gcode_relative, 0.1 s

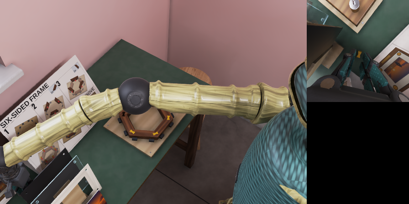R 909 218 67, -7 0 -100, 99 11 -7, 22. Base. Camera 291 537 1314, 20 -56 -81, -94 -34 0

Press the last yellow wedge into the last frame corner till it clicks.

G91 G1 X0.0 Y0.0 Z-4.1
